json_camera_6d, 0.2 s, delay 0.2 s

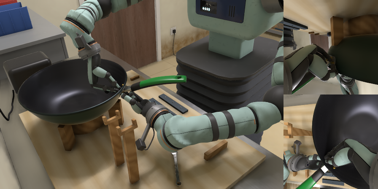R -72 -16 715, 86 51 -3, -45 79 43, 0, tips 12 35 104, 18 40 105, 3 38 104. L -57 -7 718, -81 -59 2, -10 10 -99, 4, tips 15 -27 90, 15 -51 91, 5 -36 58. Base. Camera 1397, -7 -83 -56
{"right": {"position": [-0.072, -0.016, 0.715], "rotation": [-0.243, 0.351, -0.904, -0.446, 0.787, 0.426], "gripper": 0.000, "thumb": [0.012, 0.035, 0.104], "index": [0.018, 0.040, 0.105], "middle": [0.003, 0.038, 0.104]}, "left": {"position": [-0.057, -0.007, 0.718], "rotation": [-0.585, 0.800, 0.134, -0.095, 0.096, -0.991], "gripper": 0.004, "thumb": [0.015, -0.027, 0.090], "index": [0.015, -0.051, 0.091], "middle": [0.005, -0.036, 0.058]}, "base": [0.000, 0.000, 0.000]}

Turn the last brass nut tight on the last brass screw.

{"right": {"position": [-0.071, -0.014, 0.714], "rotation": [-0.244, 0.351, -0.904, -0.447, 0.787, 0.426], "gripper": 0.000, "thumb": [0.013, 0.040, 0.103], "index": [0.018, 0.037, 0.104], "middle": [0.003, 0.038, 0.104]}, "left": {"position": [-0.057, -0.008, 0.719], "rotation": [-0.584, 0.800, 0.139, -0.097, 0.101, -0.990], "gripper": 0.001, "thumb": [0.015, -0.031, 0.091], "index": [0.015, -0.049, 0.093], "middle": [0.005, -0.036, 0.063]}, "base": [0.000, 0.000, 0.000]}
